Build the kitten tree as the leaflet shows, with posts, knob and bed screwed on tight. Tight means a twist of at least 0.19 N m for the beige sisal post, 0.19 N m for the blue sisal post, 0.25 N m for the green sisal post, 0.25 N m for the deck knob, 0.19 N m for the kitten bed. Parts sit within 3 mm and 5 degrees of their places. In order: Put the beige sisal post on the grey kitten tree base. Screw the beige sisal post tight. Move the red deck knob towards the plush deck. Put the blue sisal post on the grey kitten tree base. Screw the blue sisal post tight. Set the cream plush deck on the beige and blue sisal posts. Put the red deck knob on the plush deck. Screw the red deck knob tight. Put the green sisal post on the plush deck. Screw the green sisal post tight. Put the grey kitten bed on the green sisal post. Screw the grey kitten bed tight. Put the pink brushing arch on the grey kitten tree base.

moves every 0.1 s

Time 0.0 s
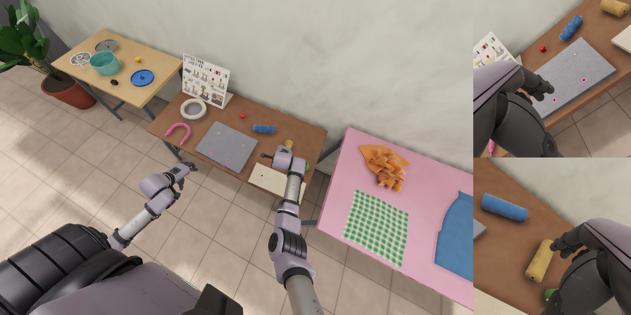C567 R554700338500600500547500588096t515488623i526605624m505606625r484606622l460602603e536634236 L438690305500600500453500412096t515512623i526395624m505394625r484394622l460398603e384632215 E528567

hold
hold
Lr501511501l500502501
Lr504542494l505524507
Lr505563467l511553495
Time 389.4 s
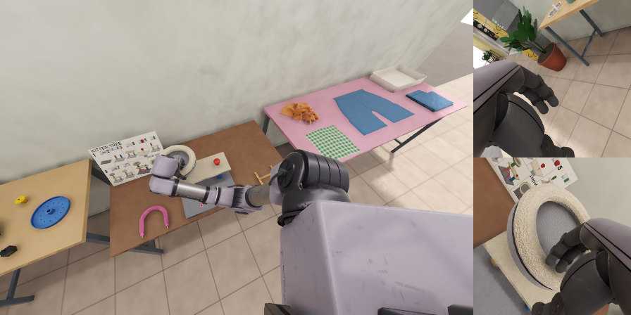C556 R428669341529596503441515579049t515515624i523580625m505579625r489540566l473538559e505648302 L412679144483597482598515486054t516488624i524419626m505419625r489460566l473463559e523650145 E416556

R463504486
R470504493
R483504496
Ri500498500
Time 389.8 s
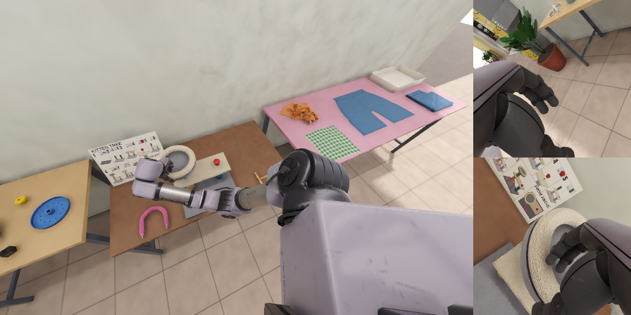C556 R418669339529596503441516579049t515515624i523580625m505579625r489540566l473538559e493643297 L412679144483597482598515486054t516488624i524419626m505419625r489460566l473463559e523650145 E416556

hold
hold
R494504499i500497500
R485504502
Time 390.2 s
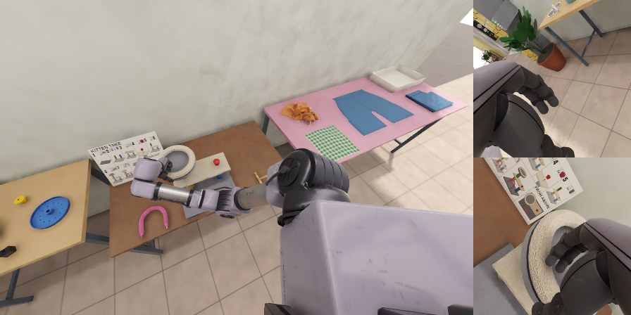C556 R416670340529596502441516579048t515515624i523578625m505579625r489540566l473538559e492643297 L412679144483597482598515486054t516488624i524419626m505419625r489460566l473463559e523649144 E416556

R473503509
R465503518
R463503533
R468503547i500504501
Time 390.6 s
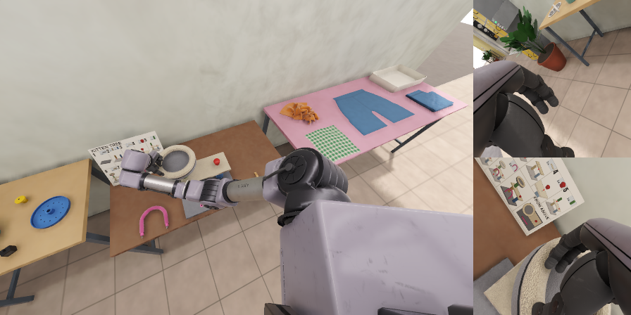C556 R401670350530595502441517579046t515515624i523573625m505579625r489540566l473538559e479633302 L412679144483597482598515486054t516488624i524419626m505419625r489460566l473463559e523650145 E416556

R484502558i501506501
R500502562i501506501
R520504560i500504501
R535504553
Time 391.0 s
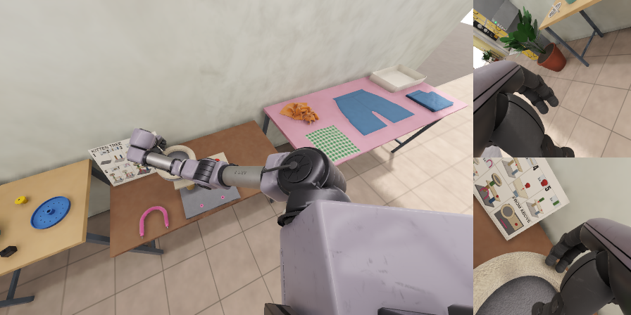C556 R403670376529596502441517579049t515515624i523580626m505579625r489540566l473538559e474622316 L411679144482597483598515486054t516488624i524419626m505419625r489460566l473463559e523650144 E416556

R549504539
R559504525
R564504507
R563504488i500497499
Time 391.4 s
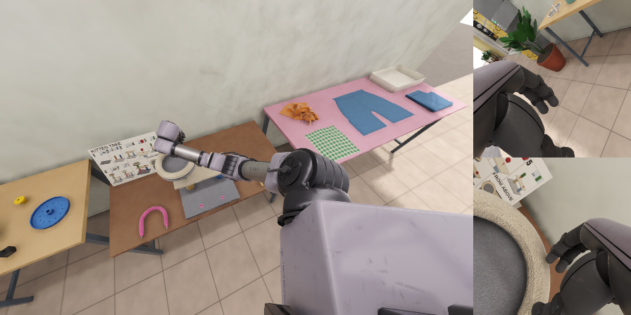C556 R426670384529596503441515579051t515515624i524584626m505579625r489540566l473538559e497633329 L412679144483597483598515486054t516488624i524419626m505419625r489460566l473463559e523649144 E416556

R556504469i500495499
R547504454i499492499
R529504441i499492499
R512504433
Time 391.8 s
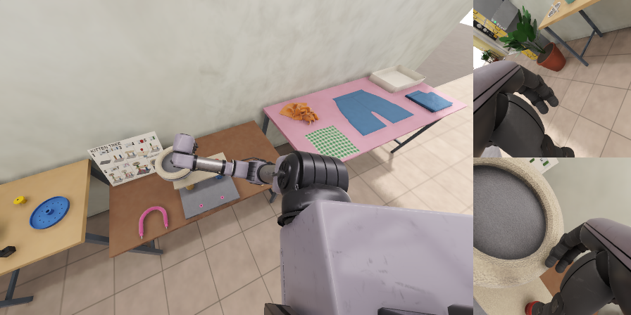C556 R443670365528596503441515579046t515515624i523575624m505579625r489540566l473538559e520642329 L412679144483597483598515486054t516488624i524419626m505419625r489460566l473463559e523649144 E416556

R494503436
R479502440i500502501
R462502450i500502501
R451502463i500502501
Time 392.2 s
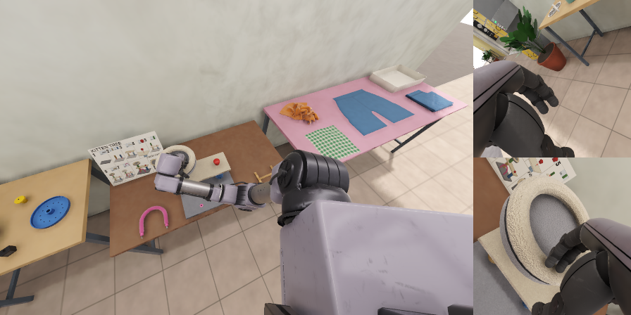C556 R432670343529596502441516579047t515515624i523575625m505579625r489540566l473538559e508649305 L412679144483597482598515486054t516488624i524419626m505419625r489460566l473463559e523650145 E416556

R443503480i500503501
R439503496i500503501
R443503515i500504501
R449503531i500504501
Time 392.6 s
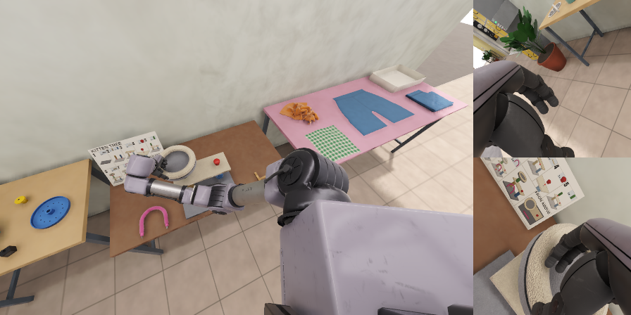C556 R407670345530595502441517579046t515515624i523575625m505579625r489540566l473538559e485638299 L412679144483597482598515486054t516488624i524419626m505419625r489460566l473463559e523650145 E416556

R462503546i500505501
R477503555
R497504559i501506500
R513504560
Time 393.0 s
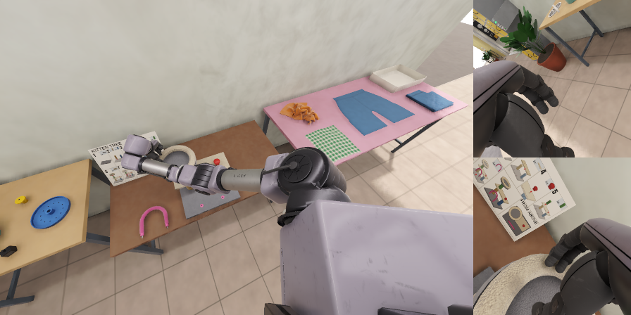C556 R399670368530595502441517579048t515515624i523578626m505579625r489540566l473538559e473623312 L411679144482597483598515486054t516488624i524419626m505419625r489460566l473463559e523650144 E416556

R526504550
R533504538
R531505522i500504500
R527505512
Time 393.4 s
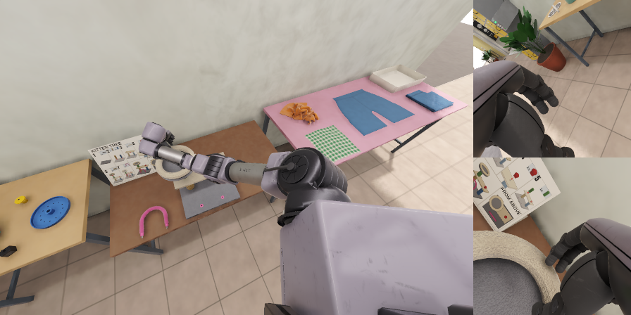C556 R410670382528596502441516579049t515515624i523579625m505579625r489540566l473538559e482626323 L412679144483597483598515486054t516488624i524419626m505419625r489460566l473463559e523649144 E416556

R523506506
R522507505
R522507503
R522507502i500500501
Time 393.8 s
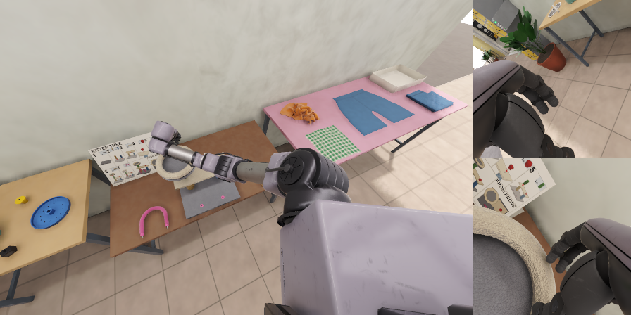C556 R418671385528596503440515579051t515515624i524585625m505579625r489540566l473538559e490630327 L412679144483597483598515486054t516488624i524419626m505419625r489460566l473463559e523649144 E416556

R520506499i500497501
R518504497i499493501
R517504496i499490500
R515504496i499488500
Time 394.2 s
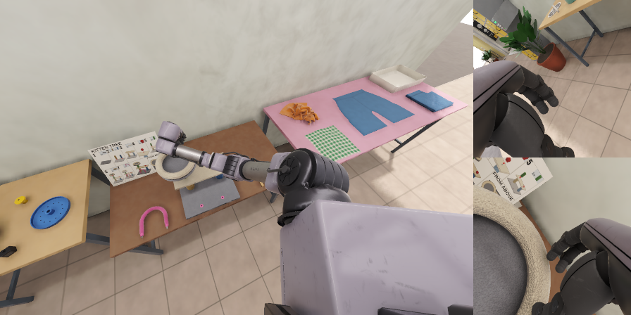C556 R425670385528596503441515579053t515515624i524588626m505579625r489540566l473538559e498633329 L412679144483597483598515486054t516488624i524419626m505419625r489460566l473463559e523650144 E416556

R510505496i499486499
Ri499485499
R503505496i499486499
Ri499485499
R503503495i499486498
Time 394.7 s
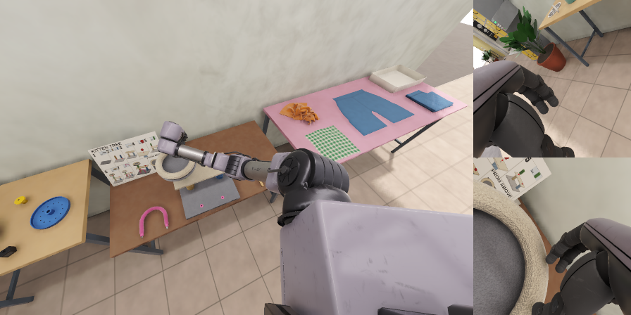C556 R426670385528596503441515579050t515515624i524582626m505579625r489540566l473538559e500634330 L412679144483597483598515486054t516488624i524419626m505419625r489460566l473463559e523650144 E416556

R502491495i499486498
R500477494i499488498
R491468490500504502500i500502501
R482470483501508506500i501509502
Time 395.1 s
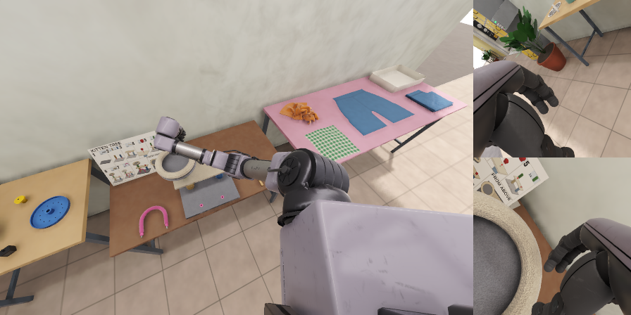C556 R425662383528596502443515581043t515515624i522569624m505579625r489540566l473538559e498632331 L412679144483597483598515486054t516488624i524419626m505419625r489460566l473463559e523649144 E416556

R476482476501510507500i501509501
R476492475501511507500
R478496478501510507500
R484497482501507505500
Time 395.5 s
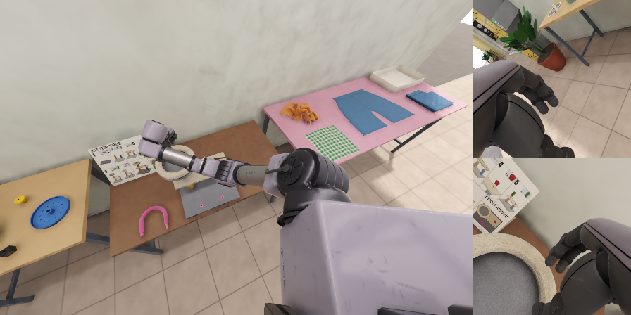C556 R415657373517599500454508589048t515515624i523578625m505579625r489540566l473538559e490633322 L412679144483597482598515486054t516488624i524419626m505419625r489460566l473463559e523649145 E416556

R491498490500504503500
R497500497500501501500
hold
hold
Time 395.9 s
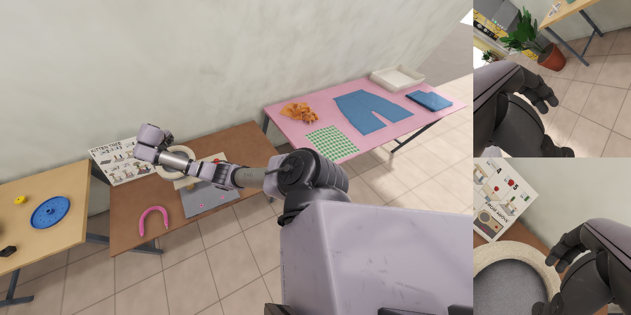C556 R412657370515599500457507590048t515515624i523578625m505579625r489540566l473538559e488633319 L412679144483597482598515486054t516488624i524419626m505419625r489460566l473463559e523649145 E416556

R500500500
hold
B504502500
B513507500
